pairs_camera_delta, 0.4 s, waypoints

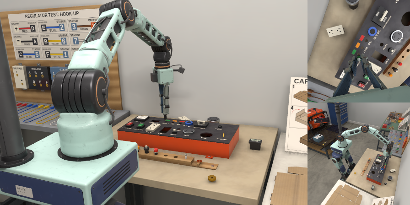R 49 28 1436, 6 96 27, 33 24 -91, 15. Base. Camera 560, -6 -96 -28

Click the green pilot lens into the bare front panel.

position x=+1 y=+4 z=+2 rotation rx=+0.4 ry=+0.0 rz=-0.1 grip=-8
